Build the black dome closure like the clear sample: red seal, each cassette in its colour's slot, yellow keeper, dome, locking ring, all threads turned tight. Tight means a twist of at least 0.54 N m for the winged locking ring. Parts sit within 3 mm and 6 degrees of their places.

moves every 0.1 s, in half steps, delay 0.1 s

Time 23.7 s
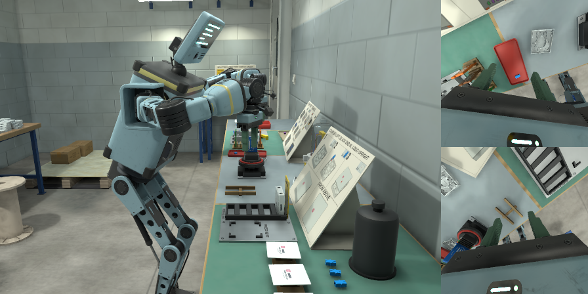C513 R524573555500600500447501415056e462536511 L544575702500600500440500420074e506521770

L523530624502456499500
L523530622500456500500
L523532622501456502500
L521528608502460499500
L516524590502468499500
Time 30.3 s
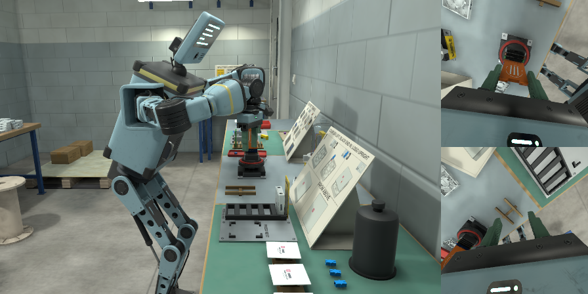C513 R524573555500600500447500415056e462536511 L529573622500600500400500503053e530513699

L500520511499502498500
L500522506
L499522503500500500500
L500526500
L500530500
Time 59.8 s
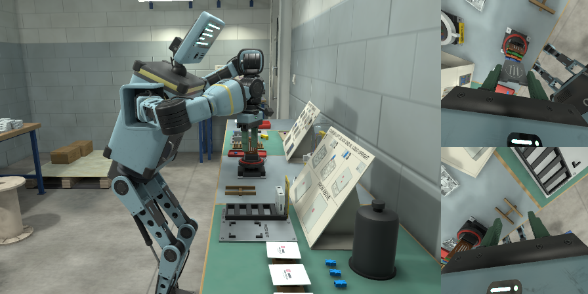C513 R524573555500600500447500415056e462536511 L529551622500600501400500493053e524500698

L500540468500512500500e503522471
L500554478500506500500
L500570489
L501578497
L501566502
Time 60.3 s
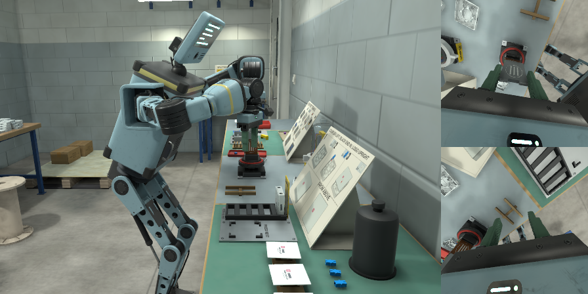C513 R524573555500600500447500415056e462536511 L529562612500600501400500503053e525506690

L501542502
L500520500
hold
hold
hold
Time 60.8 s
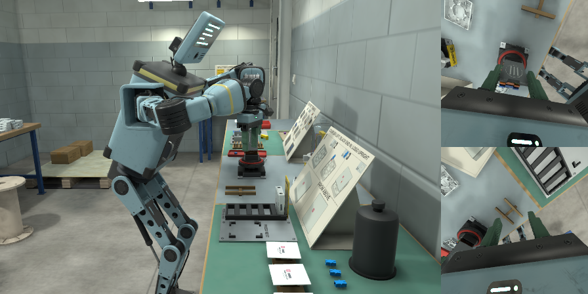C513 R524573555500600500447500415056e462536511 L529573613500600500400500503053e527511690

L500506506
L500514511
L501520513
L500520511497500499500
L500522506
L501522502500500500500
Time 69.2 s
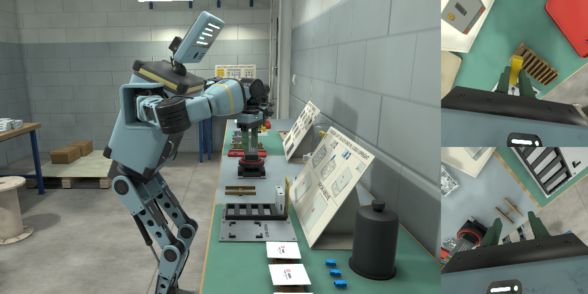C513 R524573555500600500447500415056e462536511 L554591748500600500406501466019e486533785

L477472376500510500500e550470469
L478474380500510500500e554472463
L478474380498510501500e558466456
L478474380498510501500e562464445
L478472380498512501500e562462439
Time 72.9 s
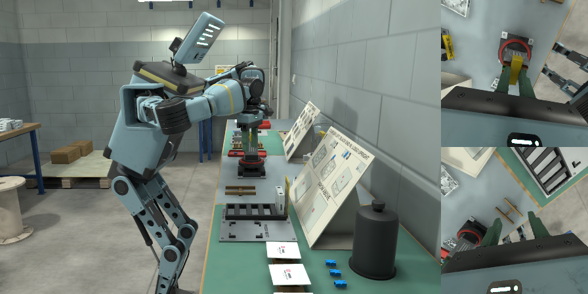C513 R524573555500600500447500415056e462536511 L529576622500600501400500503019e528510698

hold
hold
hold
hold
L500486500
L504472505500498500520
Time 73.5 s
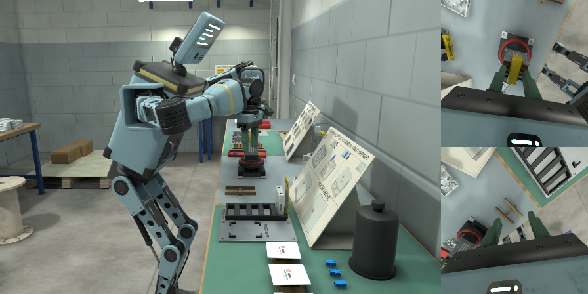C513 R524573555500600500447500415056e462536511 L529576622500600501400500503036e528510698

L516464530500492500500
L532464558500484500500
L549466586500476500500
L558472602500472500500e494488593
L561480611500470500500e489492597
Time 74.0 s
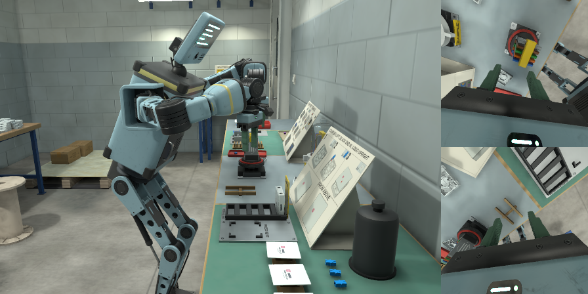C513 R524573555500600500447501415056e462536511 L534568630500600501400500495056e528506710

L561486609500470500500e486500594
L563490611500470500500e483506588
L562492609500470500500e480508581
L556496598500474500500e482512568
L546496583500478500500e482508552
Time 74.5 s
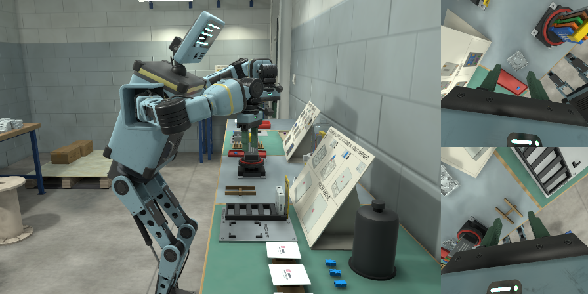C513 R524573555500600500447501415056e462536511 L553563663500600500406500465056e524506735

L533496556500484500500
L520496535500490500500
L508500516502496499500
hold
hold
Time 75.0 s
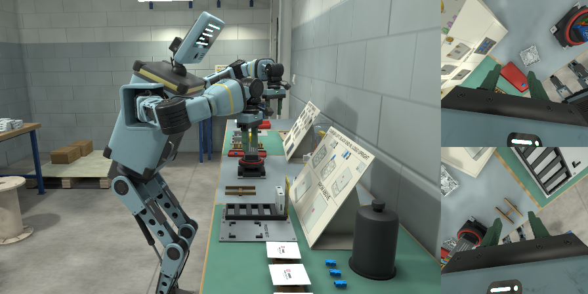C513 R524573555500600500447500415056e462536511 L561562677500600500412500453056e521508744

hold
hold
B500499501
B501495504
B503491507
B505486511
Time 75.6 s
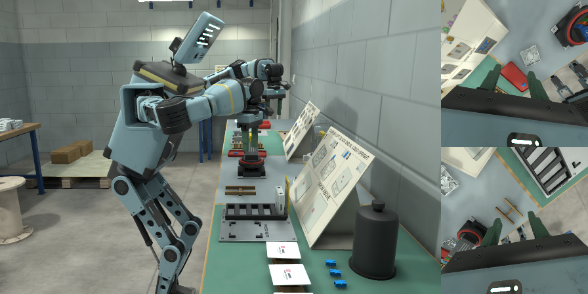C513 R524573555500600500448500415056e463536510 L561562677500600500412500452056e520508743

B507481515
B509477519
B510473522
B511470525
B512468527
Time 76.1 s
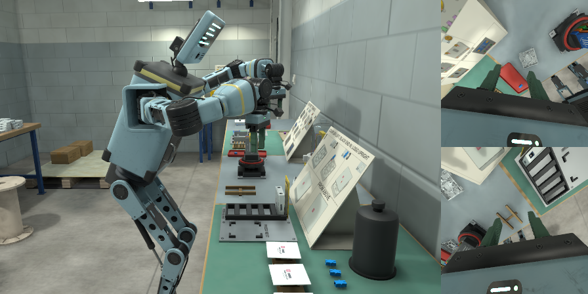C513 R532573550500600500453500412056e473536502 L561562674500600500415500447056e517508737

B513466529
B514465529
B514463530
B514463531
B514464530
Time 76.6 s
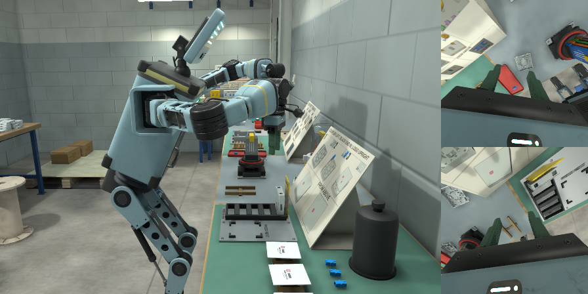C513 R546573542500600500463500407056e493536488 L561562669500600500421500438056e511508727

B514465529
B513466528
B512469526
B510472523
B509475520
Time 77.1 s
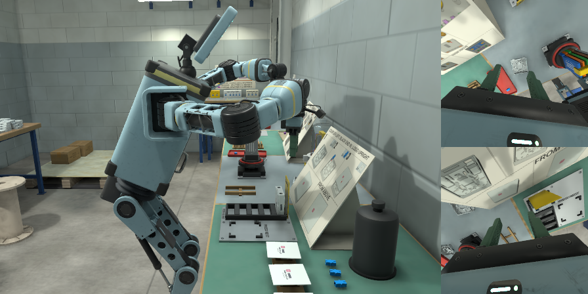C513 R561573536500600501473501404056e514536477 L563562664500600500428500430056e506508717

B508479518
B507483514
B504488510
B502493506
hold
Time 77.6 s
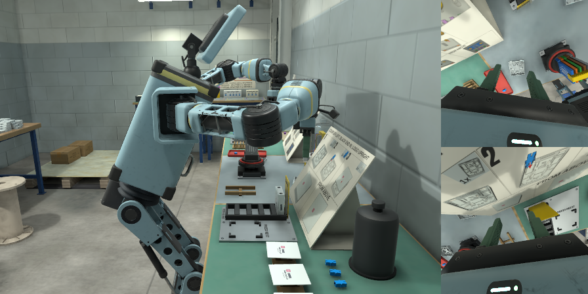C513 R570573534500600501479501402056e526536472 L564562661500600500433500426056e503508710

hold
hold
hold
hold
R501498487500502500504
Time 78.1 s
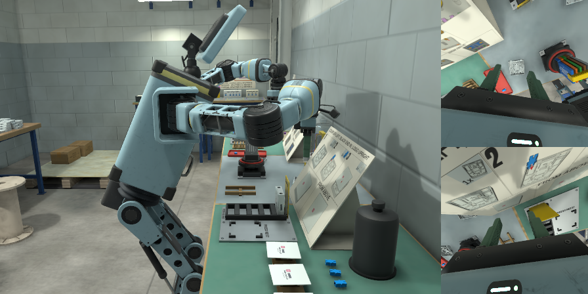C513 R570573534500600500479500402056e527536472 L563562661500600500433500426056e503508710

R503496469500504500500
R505492438500508500500
R508488411500514500500
R510484389500516500500
R510482378500518500500
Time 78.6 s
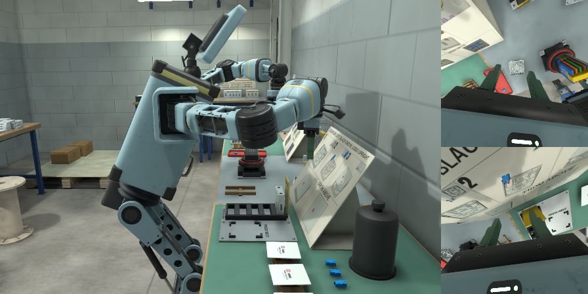C513 R571571521500600501473501404060e521536466 L563562661500600500433500426056e503508710

R512482373500518500500
R512482373498518501500
R512482373498518501500
R512482373500518500500
R512482373500518500500e475488486
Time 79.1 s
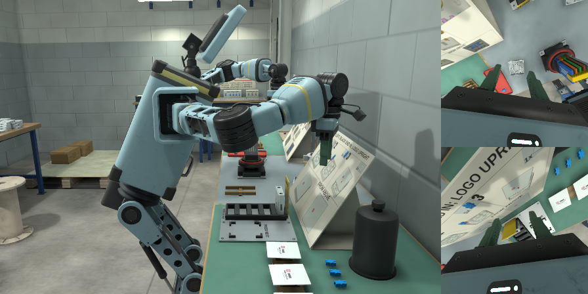C513 R575567487500600501458500409060e507535457 L563562661500600500433500426056e503508710

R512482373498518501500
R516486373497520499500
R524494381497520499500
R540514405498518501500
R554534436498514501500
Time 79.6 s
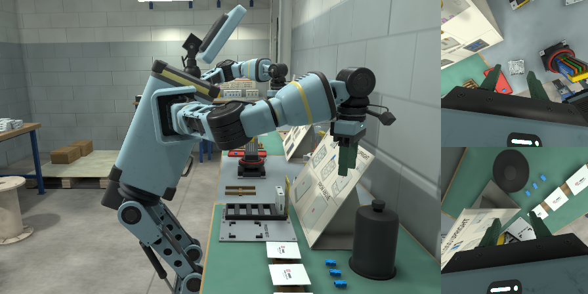C513 R579563453500600501442501419060e506533456 L563562661500600500433500426056e503508710

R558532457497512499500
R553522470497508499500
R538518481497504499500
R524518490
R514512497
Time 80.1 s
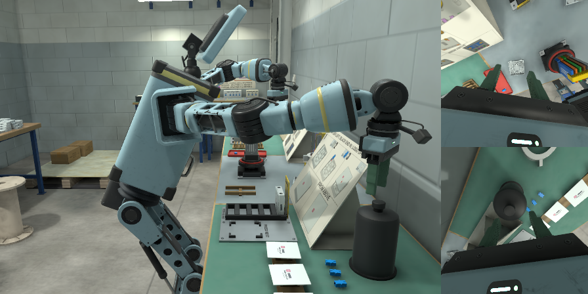C513 R591570440499600501434500425060e521532466 L563562661500600500433500426056e503508710

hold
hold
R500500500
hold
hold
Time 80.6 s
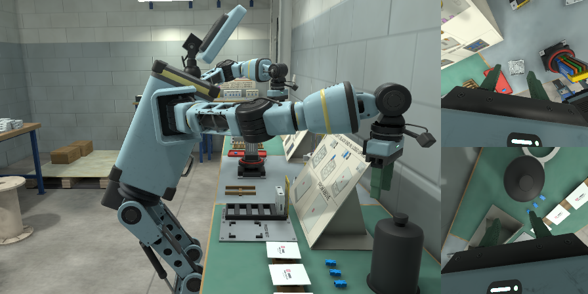C513 R593571440500600500434500425060e522532467 L563562661500600500433500426056e503508710

R495500498500502500500
R487500490500504500500
R470500479500508500500
R453500469502514499500
R435500455502518499500
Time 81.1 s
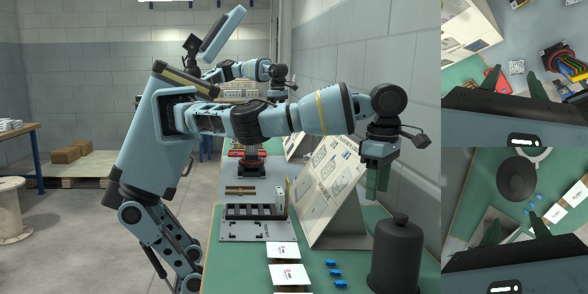C513 R588571437500600500431500428060e519533465 L563562661500600500433500426056e503508710

R420500444500522500500
R411500438500524500500
R411500438500526500500
R420500444500524500500
R431500452500520500500
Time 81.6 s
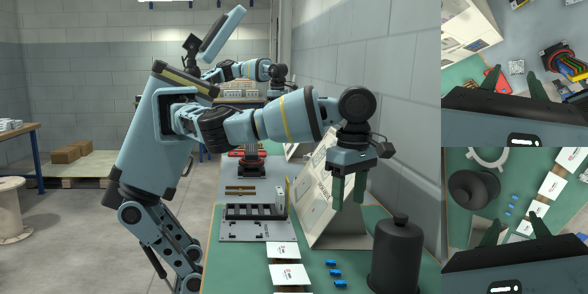C513 R566571421500600500417500445060e499535453 L563562661500600500433500426056e503508710

R450500466500512500500
R468500478501508502500
R485500489
R494500496500502500500
hold
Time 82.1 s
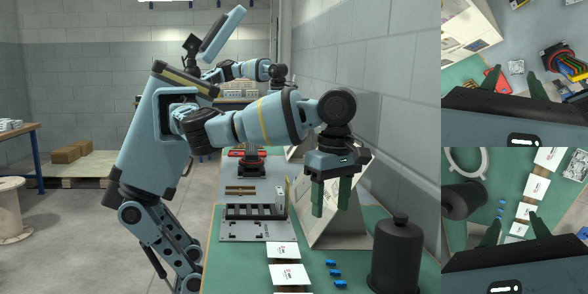C513 R556571414500600500412500452060e490535450 L563562661500600500433500426056e503508710

hold
hold
R502492499e503494501 L500490500e504512505
R500474500499500498500e501480502 L500472500501500497500e507524508
R500456500e499468503 L500456500e509522507
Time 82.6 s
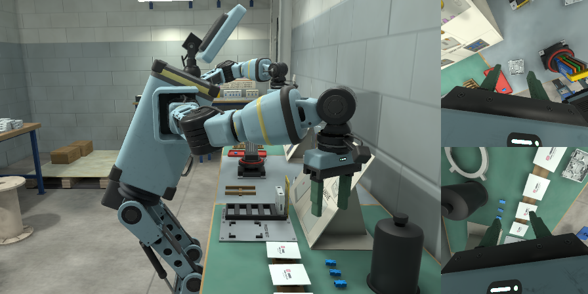C513 R556570414501600500412500452060e490535449 L563560661501600500433501426056e503509710

R500452500e501464504 L498450501e508520499
R500462500e504466505 L501462502e507518495
R500478500e503474503 L503482501e505520491
R500498500501500502500e506494504 L502502499499500503500e505520491
R500512500 L500510500e504514494
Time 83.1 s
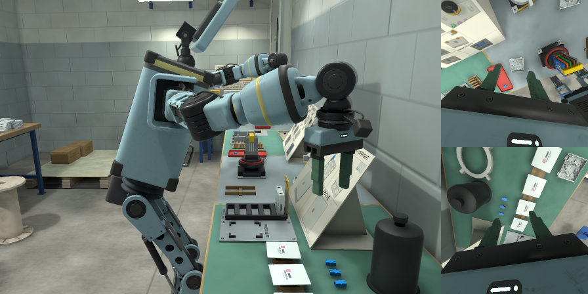C513 R556559414502600500412502452060e490526450 L563550661501600500433501426056e506514710

R500520500500500504500 Le502510499
hold
hold
B499500501
B497496509
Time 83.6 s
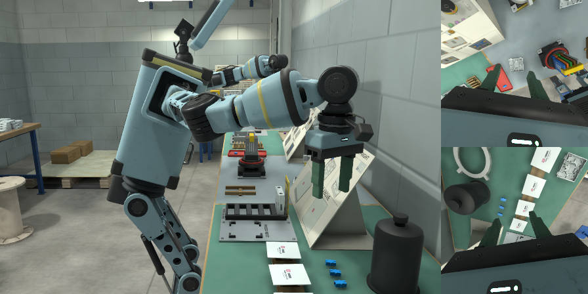C513 R556561414500600500412500453060e491527450 L563552661501600500433500426056e506516710

B492488522
B487480537
B482474549
B480469557
B479467561
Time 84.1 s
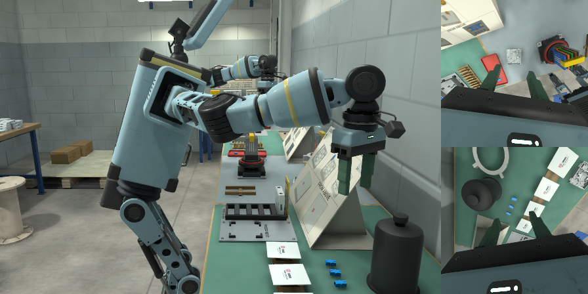C513 R572561419500600500418500442060e501527448 L549552665501600500443500418056e490516707

B479467561
B480469557
B483474548
B487480538
R501498504 B492488524
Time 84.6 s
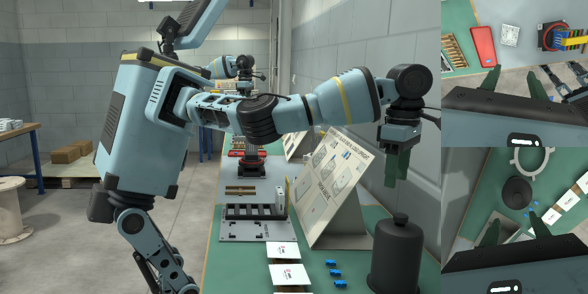C513 R597561431500600500432500427060e523527445 L524552667501600500461500408056e456516696

hold
hold
hold
hold
hold
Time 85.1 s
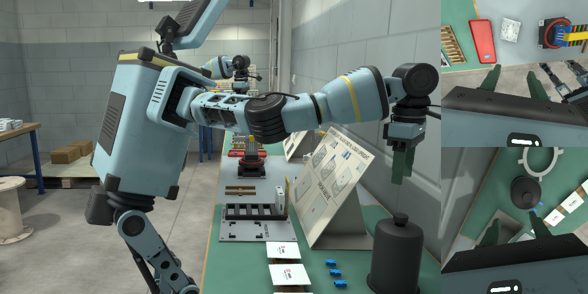C513 R601561434500600500434500425060e527527445 L521552668501600500463500407056e450516693

hold
hold
hold
R496508495
R491518488
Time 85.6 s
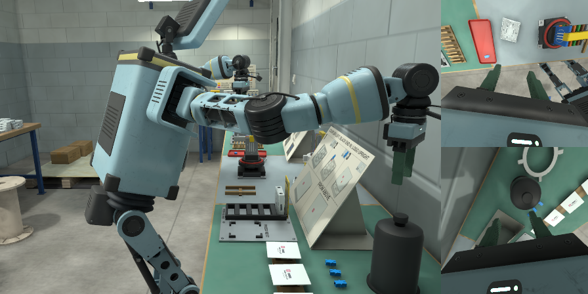C513 R601561434500600500434500425060e527527445 L521552668501600500463500407056e450516693

R487532479
R484540476500498500500
R487536484
R493526492
R499514498
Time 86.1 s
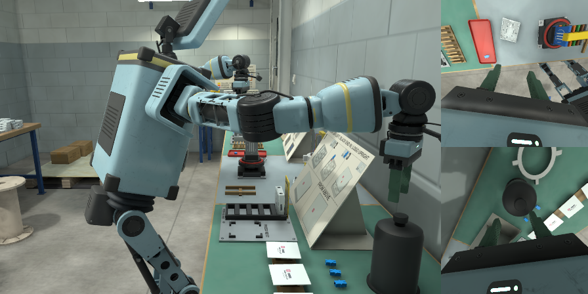C513 R597570429500600500435500424060e522526441 L521552668501600500463500407056e450516693

hold
hold
hold
R501504491
R500510483
R500518474
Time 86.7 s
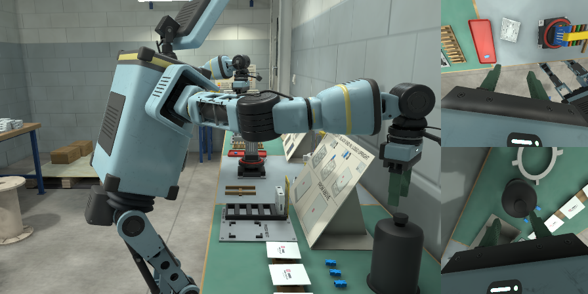C513 R597571429500600500435500424060e522526441 L521552668501600500463500407056e450516693

R500528472
R500536483
R500536496
R500528500
R500520500500502500460
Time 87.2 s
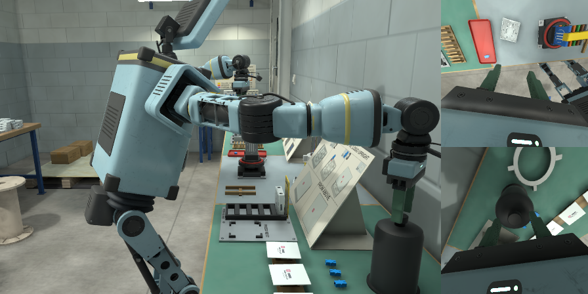C513 R598579424500600500435500424060e522527441 L521552668501600500463500407056e450516693

R500510500500502500460
R500506500500500500460
R500502500500500500461
hold
hold
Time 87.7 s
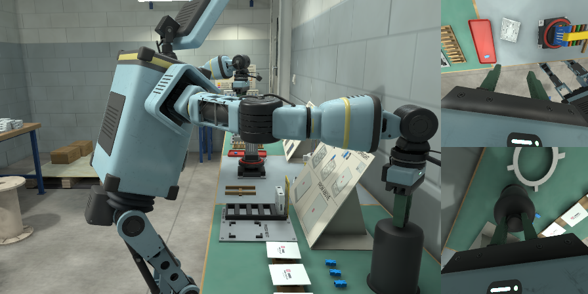C513 R597582424500600500434500425029e522527441 L521552668501600500463500407056e450516693

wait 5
R500498500
R500488500
R498472501
R491450506499500498500
R481434512497498497500
R463430521495498493500e443458465
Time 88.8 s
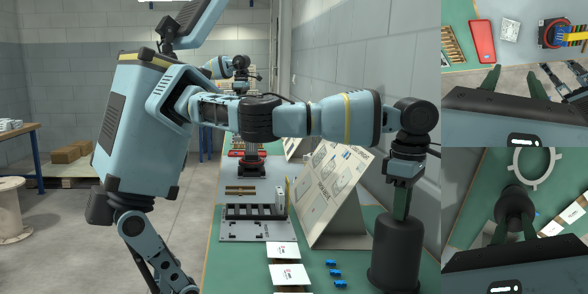C513 R597577424500600500434500425029e521526440 L521552668501600500463500407056e450516693

R446434532494498490500
R430436541493498488500
R420436547491498488500
R417434550490498487500
R414432554490498487500
